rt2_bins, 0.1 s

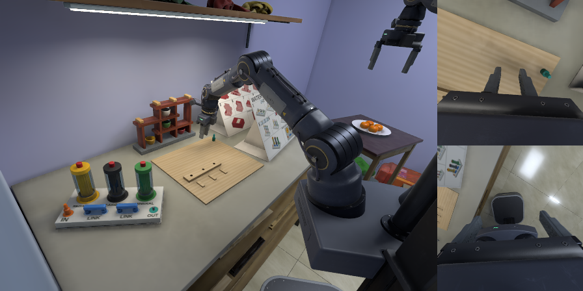R 440 -64 485, 0 0 -100, 0 -100 0, 110. L 500 612 82, 5 13 -99, 93 -36 0, 33. Base. Camera -482 463 603, 86 6 -50, 12 -99 8

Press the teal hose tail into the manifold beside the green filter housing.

0 128 128 128 128 128 128 0 140 122 129 128 128 128 178 128 128 128
